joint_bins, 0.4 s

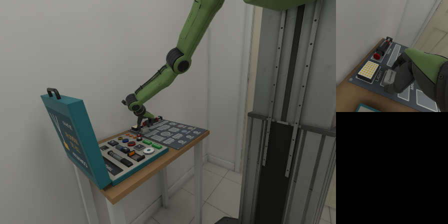R joints 7 32 41 -77 156, 245 -574 833, 9 -30 -95, -95 -31 1, 35, tips 15 12 124, 15 81 126, 6 44 74, -10 40 66. Torso joints 931. Base. Camera 536 236 1159, -47 -84 -27, -86 51 -6

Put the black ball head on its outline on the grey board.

120 131 152 104 128 93 128 128 128 128 128 128 128 128 128 128 128 128 128 128 128 128
